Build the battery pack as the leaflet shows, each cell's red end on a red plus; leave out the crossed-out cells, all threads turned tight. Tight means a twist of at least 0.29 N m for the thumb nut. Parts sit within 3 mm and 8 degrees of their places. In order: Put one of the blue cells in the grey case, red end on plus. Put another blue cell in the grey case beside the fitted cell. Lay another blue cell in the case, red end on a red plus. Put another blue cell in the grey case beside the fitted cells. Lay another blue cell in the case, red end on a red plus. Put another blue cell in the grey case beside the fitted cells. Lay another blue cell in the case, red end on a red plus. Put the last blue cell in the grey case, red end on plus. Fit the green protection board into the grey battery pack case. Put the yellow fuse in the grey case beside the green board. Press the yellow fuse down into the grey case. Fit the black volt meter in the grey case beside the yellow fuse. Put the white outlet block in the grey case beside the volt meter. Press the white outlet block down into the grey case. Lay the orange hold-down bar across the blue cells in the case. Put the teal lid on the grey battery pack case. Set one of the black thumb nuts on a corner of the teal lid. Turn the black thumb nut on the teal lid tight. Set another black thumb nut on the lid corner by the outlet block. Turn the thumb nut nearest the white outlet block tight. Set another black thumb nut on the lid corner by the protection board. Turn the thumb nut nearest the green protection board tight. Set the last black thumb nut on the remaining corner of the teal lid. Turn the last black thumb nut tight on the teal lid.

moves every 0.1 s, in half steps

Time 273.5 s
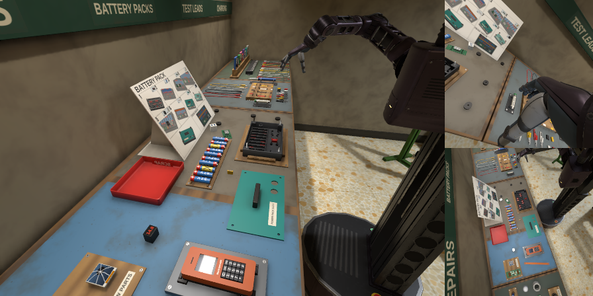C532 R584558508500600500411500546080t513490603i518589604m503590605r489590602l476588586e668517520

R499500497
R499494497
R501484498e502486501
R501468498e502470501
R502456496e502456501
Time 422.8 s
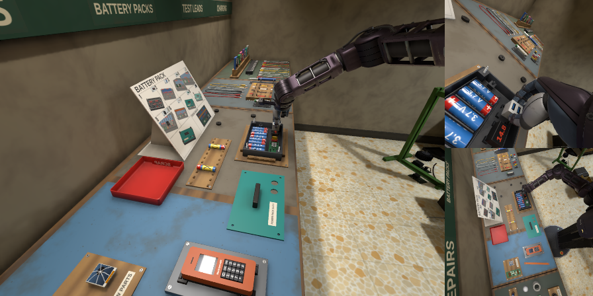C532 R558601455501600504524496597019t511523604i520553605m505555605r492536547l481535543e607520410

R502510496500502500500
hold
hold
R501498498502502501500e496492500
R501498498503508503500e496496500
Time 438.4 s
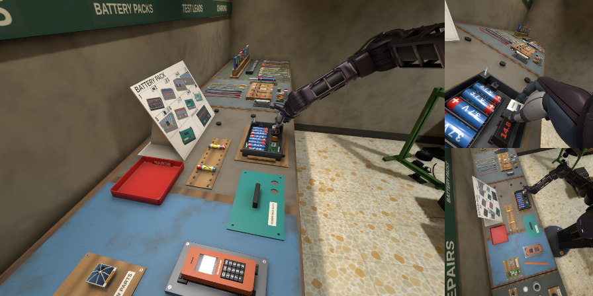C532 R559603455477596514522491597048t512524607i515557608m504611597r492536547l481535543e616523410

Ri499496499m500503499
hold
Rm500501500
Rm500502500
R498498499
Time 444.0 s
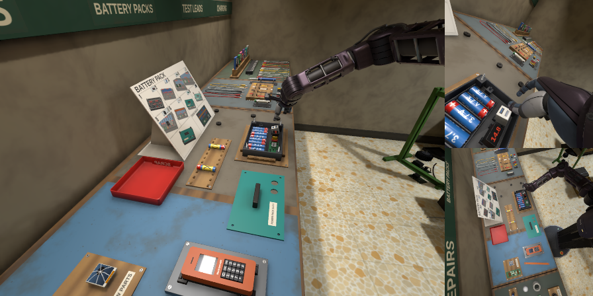C532 R559594454493599510520492598045t531542601i518579605m504621593r492533551l482534544e615519410

Rt531534472i504541482m500506494r496534553l494513540
Rt510539466i504533480m500506495r492582532l486551538
Rt498528474i502516487m500504496r494584500l483570510
Rt499513485m500502498l488551491
Rt499503497i498497503m500498501r500517487l498520489
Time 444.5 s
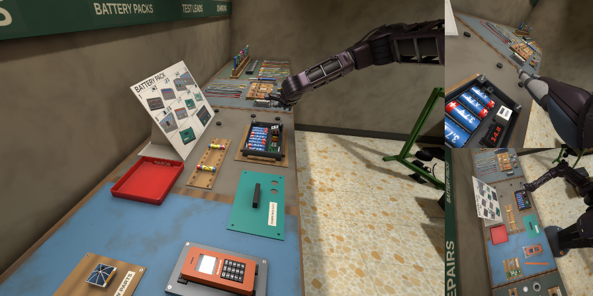C532 R559594454493599510520492598026t553584563i522618584m504628586r485619584l466598577e615519410

Rt499492506i494476518m499479515r501492506l500504497
Rt491480512i492449524m499434515r503453518l503482510
Rt481469509i494434515m501416484r505422497l510447505
Rt471465499i498448504m503437460r506430463l514437479
Rt473464497i501474498l510457465
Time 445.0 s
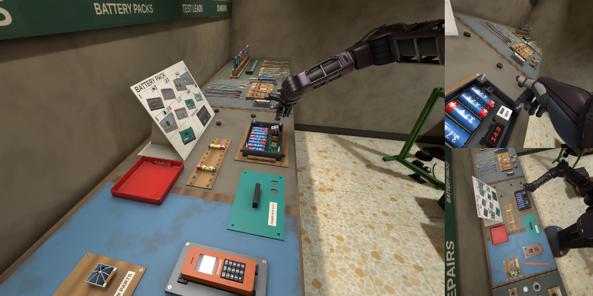C532 R559594454493599510520492598000t543575574i512553607m505539571r491536572l477537570e615519410

Rt476462495i501489498l506487471
Rt478463493i500493498m500499495r500499493
Rt481464492i499493498r500500496l501500496
R499506497507504494500t481463491
R499514497515506487500t490463487i498496499
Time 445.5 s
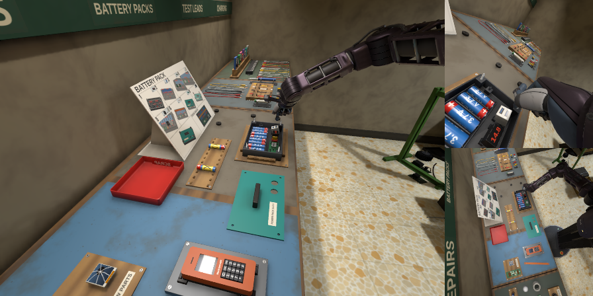C532 R559595455495599513522488597000t528554570i513546606m505537562r492533556l481532550e614520410

R497520497521508483500t492474496i498499500
R497520497521510483500t497492498i499496499
R497518497516508488500t498495499i499495499
R499516497t498497499i500495499
R501512498t498498500
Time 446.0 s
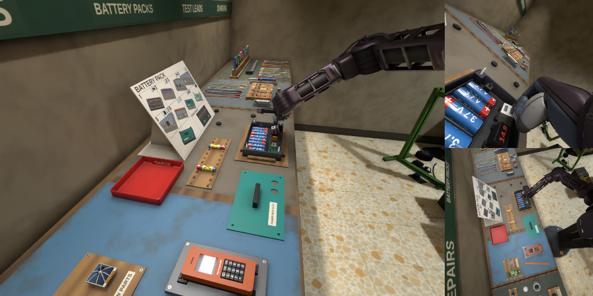C532 R559600455507597525525474593000t521537567i514541605m505537562r492533556l481532550e605525409

R501508498t498500500
R501504498t498500500
R502504496i500499500
R503506497t498500500
R506508496
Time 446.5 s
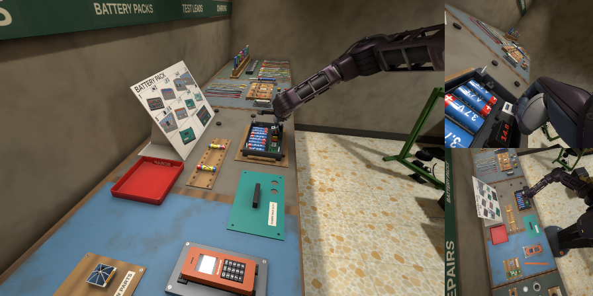C532 R559601455506596526525474593000t518537567i514541605m505537562r492533556l481532550e605526409

R506510496
R508512497
hold
R508512497
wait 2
R508508497
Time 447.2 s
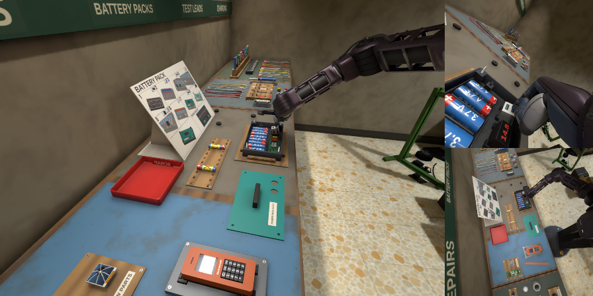C532 R559601455506596526525473593000t517537567i514541605m505537562r492533556l481532550e605526409

R508500497
R506488496
R503476497i500499500
R499464497
R500462496i500501500
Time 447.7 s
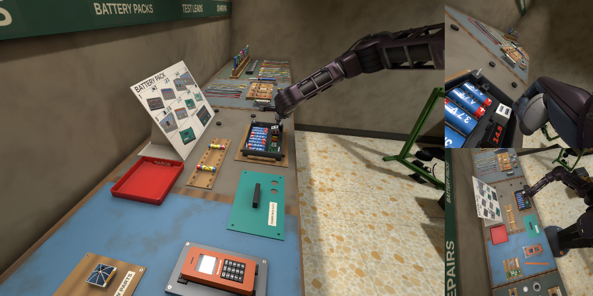C532 R560597455506597525525474593000t517537567i515539604m505537562r492533556l481532550e608524409

R500474496
Re499490502
Ri500499500
hold
Ri500501500
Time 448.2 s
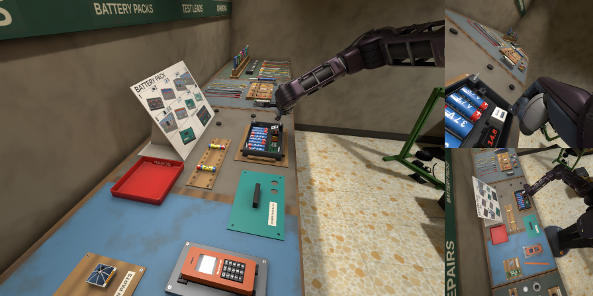C532 R560594454506597525525474593000t517537567i515540604m505537562r492533556l481532550e608522410

Rt500500506i499508502
Rt499493525i498524504
Rt495473536i497535503
Rt496457528i499540498l501500500
Rt497462512i500527496
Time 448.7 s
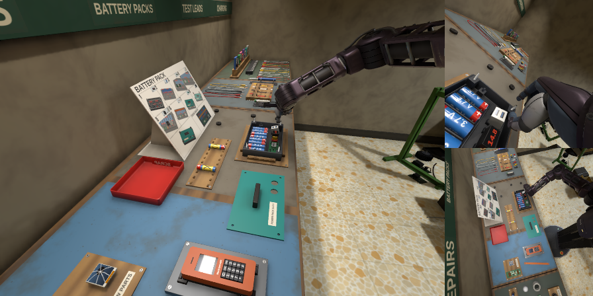C532 R560594454506597525525474593029t514513604i512573608m505537562r492533556l482532550e608522410

Ri501516496
Rt500490498
hold
hold
hold
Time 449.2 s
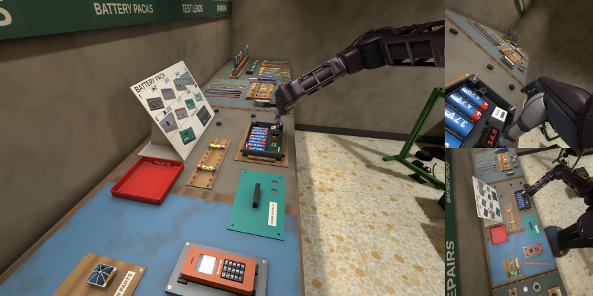C532 R560594454506597525525474593060t513490603i513589604m505537562r492533556l482532550e608522410

R498500499495500496500t500505501i500491502
R496500500491500491500t500512501i500483501
R493500501489502491500t500515501i500485501
R493500501489502491500t500512500i500488500
R496502500490502489500t500512500i500487500
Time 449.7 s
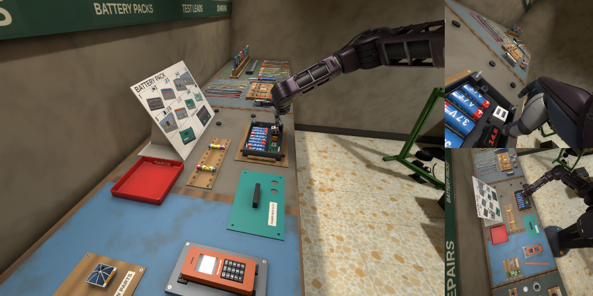C532 R559594455513598518524479595037t513504605i513572605m505537562r492533556l482532550e605522410

R496502500490502489500t500512500i500489500e475494498
R496502500491502491500t500511500i500495500
R495498502491500491500t500501500i500498500
R496500500489500491500t500505499i500491499m500500499r500501498l500501499e477494497
R495500502489502491500t499500500i500498500m500500501r500500499l500501500
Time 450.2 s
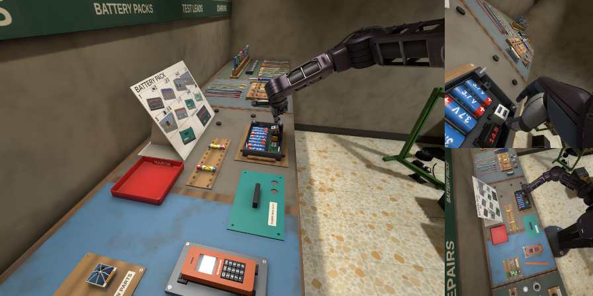C532 R558595455521597508524487596020t513515604i513560605m505537562r492534555l482533550e599521409

R493500501489502491500t500509499i501492499m500500499r500500499l500500499
R496502500490502489500t500501500i500503500m500500501r500500501l500500501e473498492
R496502500491502490500
R493500501491502491500
R496500500489502491500
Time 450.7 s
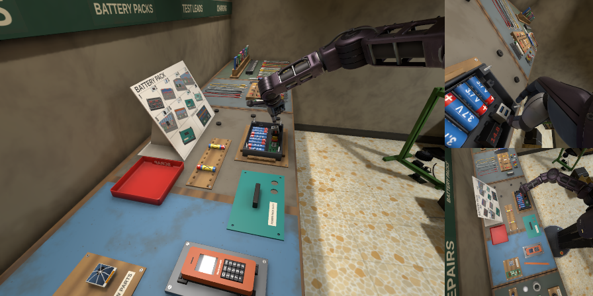C532 R557596456530595499525494597017t513519604i513559605m505537563r492534556l482533550e592521407

R496500500489500491500
R496502500489500491500
R496502500491502491500
R496508498
R499512497499500497500
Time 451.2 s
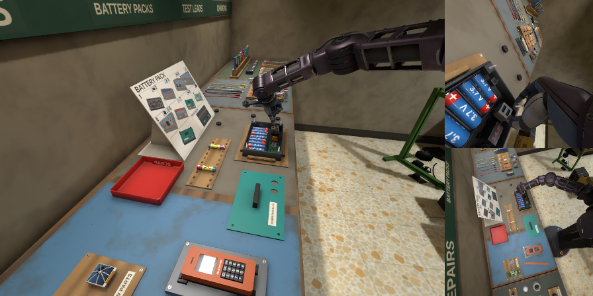C532 R556597456537593490526500597017t513518604i513560605m505537563r492534556l482533550e585524404

R501516498
R501512498
R502506496
hold
hold
